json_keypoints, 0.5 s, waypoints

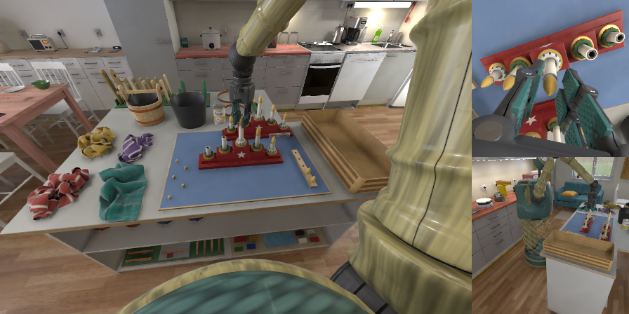R 688 -257 235, 0 0 -100, 75 66 0, 27. Base. Head -20 43. Camera 128 -29 593, 69 -25 -68, -34 -94 0
{"arm": {"points": [687.2, -256.2, 354.7, 669.8, -272.2, 234.7, 705.3, -241.3, 234.7]}, "base": [0.0, 0.0, 0.000], "head": [-0.351, 0.750]}

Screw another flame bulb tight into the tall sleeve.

{"arm": {"points": [687.5, -256.9, 353.8, 693.7, -279.9, 233.9, 680.9, -234.6, 233.8]}, "base": [-0.1, 0.0, 0.000]}
